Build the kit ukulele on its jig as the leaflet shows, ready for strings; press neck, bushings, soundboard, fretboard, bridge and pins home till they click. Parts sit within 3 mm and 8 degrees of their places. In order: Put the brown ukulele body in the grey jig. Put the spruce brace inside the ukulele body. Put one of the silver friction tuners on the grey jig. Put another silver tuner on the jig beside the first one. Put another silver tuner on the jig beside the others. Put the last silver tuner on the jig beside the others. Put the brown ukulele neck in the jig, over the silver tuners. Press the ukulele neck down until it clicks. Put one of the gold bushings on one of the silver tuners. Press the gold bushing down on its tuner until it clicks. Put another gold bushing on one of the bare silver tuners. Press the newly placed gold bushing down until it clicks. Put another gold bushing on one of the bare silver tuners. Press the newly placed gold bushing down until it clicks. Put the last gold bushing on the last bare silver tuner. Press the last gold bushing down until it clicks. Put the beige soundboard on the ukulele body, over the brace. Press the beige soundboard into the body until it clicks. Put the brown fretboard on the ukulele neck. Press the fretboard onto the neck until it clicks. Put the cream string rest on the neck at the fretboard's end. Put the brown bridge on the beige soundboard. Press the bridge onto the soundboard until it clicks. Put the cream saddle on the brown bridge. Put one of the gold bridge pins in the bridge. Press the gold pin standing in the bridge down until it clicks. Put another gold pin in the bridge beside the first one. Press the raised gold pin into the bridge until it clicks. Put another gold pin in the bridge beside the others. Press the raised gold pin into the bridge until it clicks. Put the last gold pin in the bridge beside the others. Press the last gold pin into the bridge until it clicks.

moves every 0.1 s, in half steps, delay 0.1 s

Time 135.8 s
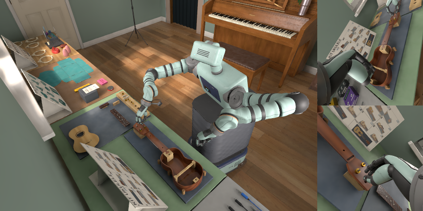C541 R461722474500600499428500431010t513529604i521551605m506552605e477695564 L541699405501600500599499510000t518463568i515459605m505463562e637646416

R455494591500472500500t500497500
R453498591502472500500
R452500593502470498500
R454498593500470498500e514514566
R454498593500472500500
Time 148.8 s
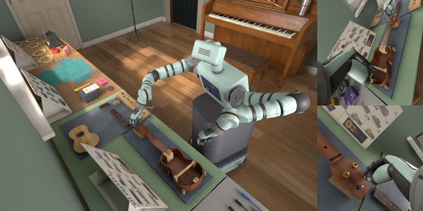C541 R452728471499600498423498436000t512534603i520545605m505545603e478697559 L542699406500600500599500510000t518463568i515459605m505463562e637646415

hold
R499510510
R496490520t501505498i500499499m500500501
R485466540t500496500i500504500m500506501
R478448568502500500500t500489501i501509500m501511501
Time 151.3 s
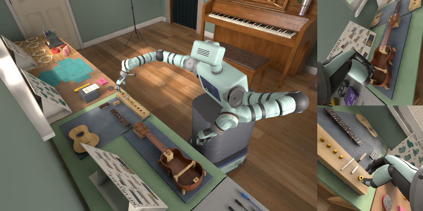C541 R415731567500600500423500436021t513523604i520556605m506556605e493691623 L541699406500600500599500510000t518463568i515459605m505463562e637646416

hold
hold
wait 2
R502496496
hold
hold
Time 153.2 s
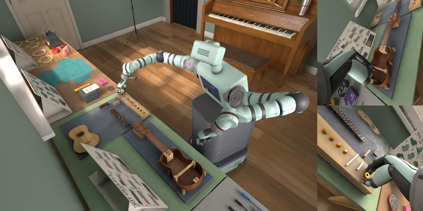C541 R416737566500600500423500436020t513523604i520556605m506556605e494694623 L541699406500600500599500510000t518463568i515459605m505463562e637646416

Rt500504500i500494500m500495500
Rt500504500i500494500m500495500
Rt500504500
Rt500501499i499498499m499499499
Rt500506498i499497498m499498498
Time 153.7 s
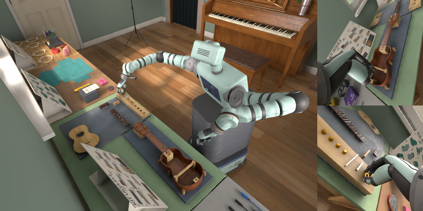C541 R416737566500600500423500436009t513527605i521549606m506549606e494694623 L541699406500600500599500510000t518463568i515459605m505463562e637646416

Rt501509497i499496498m499496498
hold
Ri499496499
hold
Ri499495499
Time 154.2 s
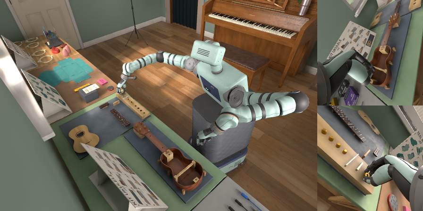C541 R416737566500600500423500436007t513529604i520549605m505548605e494694623 L541699406500600500599500510000t518463568i515459605m505463562e637646416

Rt500509498
hold
R502496500
R504482498
R505464493
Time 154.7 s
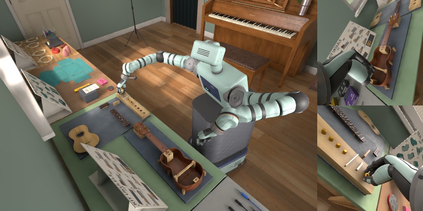C541 R416737566500600500423500436007t512529604i520548606m505548605e494694623 L541699406500600500599500510000t518463568i515459605m505463562e637646416

R513444479
R521432462
R530438439
R536454422
R541474414
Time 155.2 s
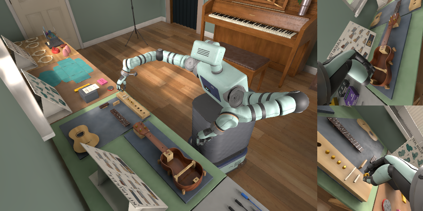C541 R420724558500600500423500436007t512529604i520548606m505548605e492689621 L541698406500600500599500510000t518463568i515459605m505463562e637646416

R543488411
R545494409
R545496409
R545498409
R543498409
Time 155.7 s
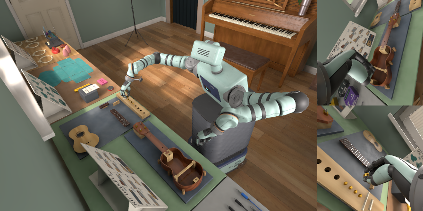C541 R431721533500600500423500436007t512529604i520548606m505548605e485691611 L541699406501600500599499510000t518463568i515459605m505463562e637646416

R543496409
R545496409
R545496409
R543496409
R543496409
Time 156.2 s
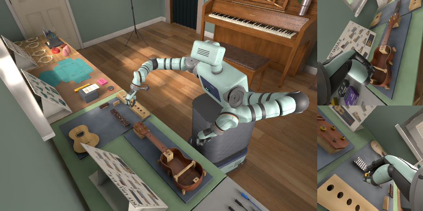C541 R443721507500600500423500436007t512529604i520548606m505548605e478693593 L541699406501600500599499510000t518463568i515459605m505463562e637646416

R545496409
R543498413
R540498420
R532496439
R521496458
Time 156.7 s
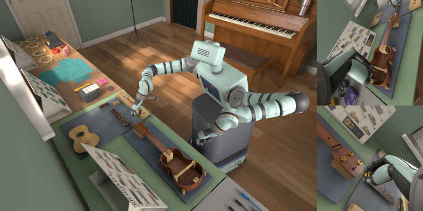C541 R455721482500600501423500436007t512529604i520548606m505548605e476693570 L541699405501600500599499510000t518463568i515459605m505463562e637646416

R512496481
hold
hold
R500498502
hold
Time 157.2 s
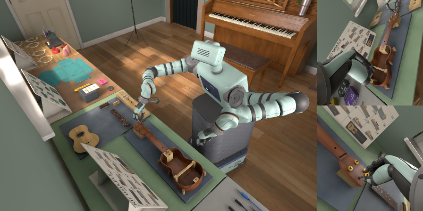C541 R458721476500600500423500436007t512529604i520548606m505548605e477693564 L541699405500600500599500510000t518463568i515459605m505463562e637646416

hold
R502502504498500500500
R502506504496500498500
R500506502496500498500
R500506502496500498500
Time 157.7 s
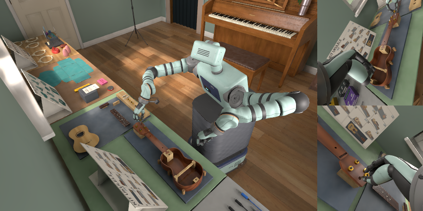C541 R458722476501600499423500436007t512529604i520548606m505548605e477694565 L541699405500600500599500510000t518463568i515459605m505463562e637646416

R502508502
R502508502
R502508502
R500508502
R500508502
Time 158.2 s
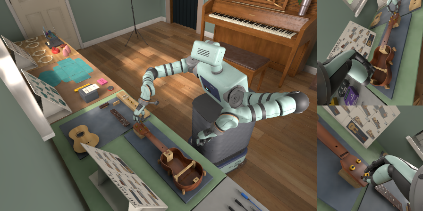C541 R458725476502600497423500436007t512529604i520548606m505548605e477696565 L541699405500600500599500510000t518463568i515459605m505463562e637646416

R502508504
R502508502
R502508502
R502508502
R502504502
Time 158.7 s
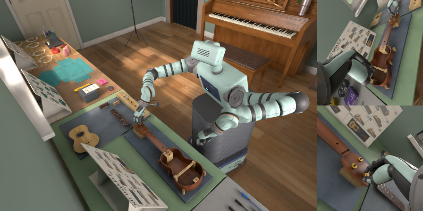C541 R458728476502600497423500436007t512529604i520548606m505548605e477698566 L541699405500600500599500510000t518463568i515459605m505463562e637646416

hold
hold
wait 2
R500498504
hold
R502496504t500509497i498494498m501497499
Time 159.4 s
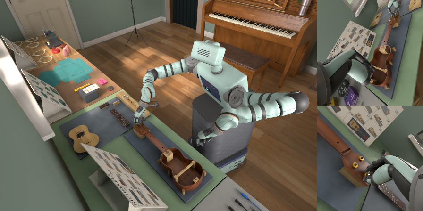C541 R458729476502600497423500436007t512529604i520548606m505548605e477698566 L541699405500600500599500510000t518463568i515459605m505463562e637646416

hold
hold
hold
Rt501508497i499495498
Rt501504499i500498499m500499499
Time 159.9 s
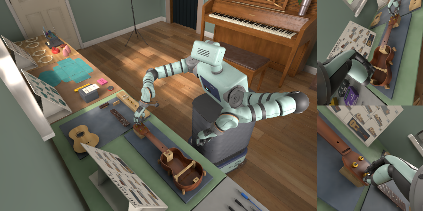C541 R458729476502600497423500436007t512529604i519549606m506549605e477698566 L541699405500600500599500510000t518463568i515459605m505463562e637646416

Rt500500501i500501500m499500500
Rt500499500m500501500
Rt500499500i500502500m500502500
Rt500498499i500502500m501503500
Rt500497500i500503500m500504500
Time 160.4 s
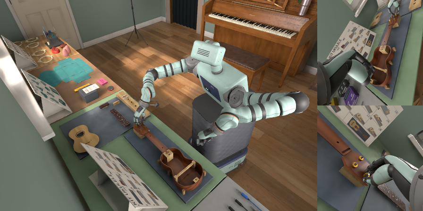C541 R458729476502600497423500436010t512527605i520550606m506550605e477698566 L541699405500600500599500510000t518463568i515459605m505463562e637646416

Rt500495500i500506500m500505500
Rt501497500i500504500
hold
hold
R500492502502500500500
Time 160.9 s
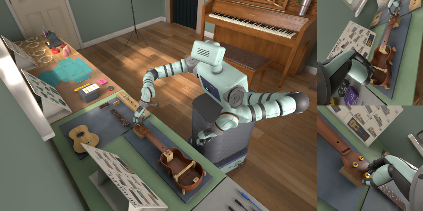C541 R458729476502600497423500436020t512523604i520556606m506555605e477698566 L541699405500600500599500510000t518463568i515459605m505463562e637646416

R502482504504500502500
R503482504503500504500
hold
hold
R500496502t500501500i500498500m500499500
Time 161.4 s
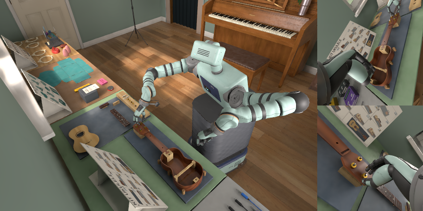C541 R458727476500600500423500436020t513523604i520556606m506556605e477696565 L541699405500600500599500510000t518463568i515459605m505463562e637646416

Rt500505500i500494500m500494500
Ri500494500
Rt500505500i500493500m500494500
Rt500504500m500495500
Rt500504500
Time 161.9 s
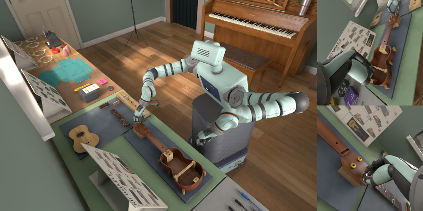C541 R458726476500600500423500436008t513528604i520549606m506550606e477696565 L541699405500600500599500510000t518463568i515459605m505463562e637646416

Rt500503499i500497499m499498499
Rt500507498i499496498m499496498
Rt500501500i500500499m499500500
R502502502m500501501
R502508502t500499500i500499500m500501500
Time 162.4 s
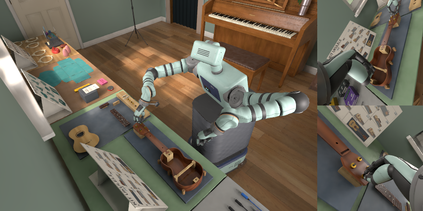C541 R458727476500600500423500436000t513533604i520546605m505546605e477696565 L541699405500600500599500510000t518463568i515459605m505463562e637646416

R502512502t501503499i500497500m500498499
R502518502t501505498
R502522502t501506498i499497499m500498500
R502528504t501507498m500498500
R502530504t501508498i499497499
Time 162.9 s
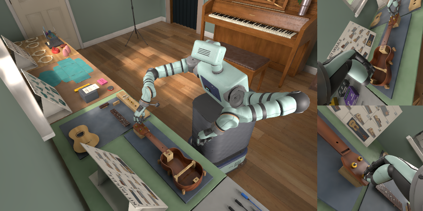C541 R458728476499600499423498436000t513532604i520544605m505545603e477697565 L542699406500600500599500510000t518463568i515459605m505463562e637646416

Rt501508497m500497500
hold
hold
R499510508t501506498i499497499m500498500
R494490515502496498500t500502500i500499500m500499500
R483466538502490498500t500499500i500501500m500501500
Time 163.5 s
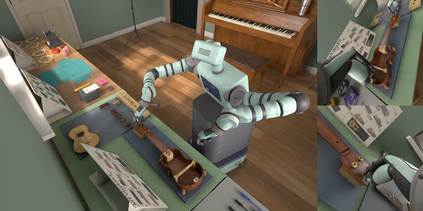C541 R458728476499600499423499436000t513533603i520545605m505545603e477698565 L541699405500600500599500510000t518463568i515459605m505463562e636646415

R470448563502486500500t500498500i500501499m500503500
R466458580500480500500t500496501i500504500m500505501
R459482590500476500500t500496501i500506500
R453494591500476500500t500496501m500503502
R451498591500476500500m500503501
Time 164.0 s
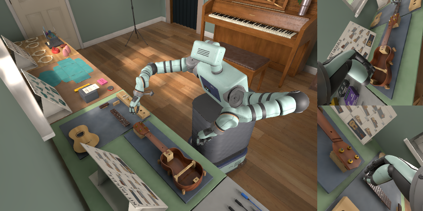C541 R449720493500600500434499425006t513530604i520549605m505549604e477694582 L541698406500600500599500510000t518463568i515459605m505463562e637646416

R453500591500474500500
R454498593502474500500
R454498593502476500500
R454498593500476498500
R455498591500474498500
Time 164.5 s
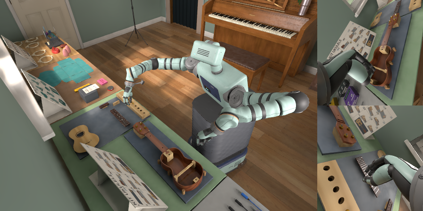C541 R435720518499600500454499411011t513528604i520551605m505551605e481695601 L541698406500600500599500510000t518463568i515459605m505463562e637646416

R453498591502474500500
R455500587502476500500
R460500580502478500500
R470498565502482502500
R478498546500488502500
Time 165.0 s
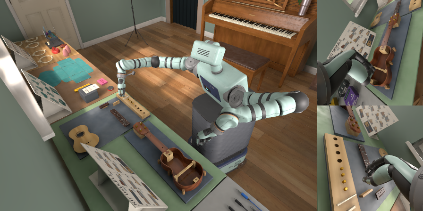C541 R423720542501600499476500403011t513528604i520551605m505551605e483695606 L541699406500600500599500510000t518463568i515459605m505463562e637646416

R491498523502494500500
R499498506
hold
hold
hold
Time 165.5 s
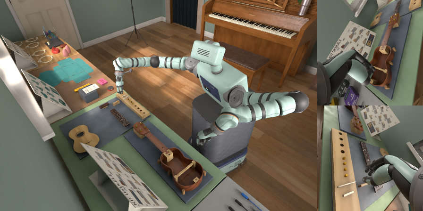C541 R419720548500600500482500402011t513528604i520551605m505551605e483694605 L541699406500600500599500510000t518463568i515459605m505463562e637646416

hold
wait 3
B501498502
B505492508
R500498500 B510483516
B515474525
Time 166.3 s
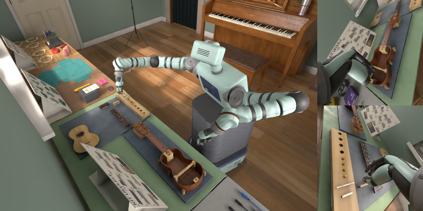C541 R418719547500600500483500401011t513528604i520551605m505551605e481694605 L542699405500600500599500511000t518463568i515459605m505463562e637646417

B520466533
B525460539
R502498502 B529454545
B532449549
B534446552
